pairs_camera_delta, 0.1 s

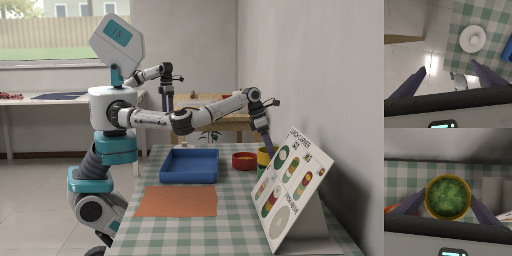R 330 106 1568, 37 92 16, -13 22 -97, 117. L -134 -74 2139, 3 98 22, 31 20 -93, 128. Base. Camera 571, -3 -98 -22

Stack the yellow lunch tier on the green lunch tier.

R: position x=+0 y=+5 z=+2 rotation rx=+0.0 ry=+0.1 rz=+0.0 grip=-7 | L: position x=+0 y=+0 z=+0
